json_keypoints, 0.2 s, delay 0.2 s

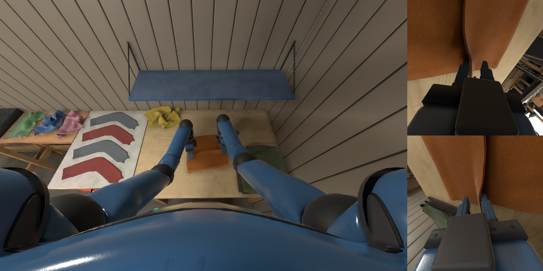R 495 -131 31, -47 -8 -88, 87 15 -47, 30. L 457 83 30, -47 -8 -88, -87 -15 47, 30. Base. Head 0 58. Camera 100 0 857, 53 0 -85, 0 -100 0
{"right": {"points": [550.5, -121.6, 136.8, 473.1, -135.2, 42.8, 516.1, -127.7, 19.3]}, "left": {"points": [513.1, 92.7, 135.3, 435.4, 79.5, 41.5, 478.6, 86.8, 17.9]}, "base": [0.0, 0.0, 0.000], "head": [0.000, 1.012]}

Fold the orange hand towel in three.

{"right": {"points": [529.8, -124.4, 141.7, 474.3, -134.5, 32.9, 521.4, -126.3, 19.5]}, "left": {"points": [491.9, 88.7, 141.2, 436.5, 79.3, 32.3, 483.7, 87.4, 18.9]}, "base": [0.0, -0.1, 0.000]}
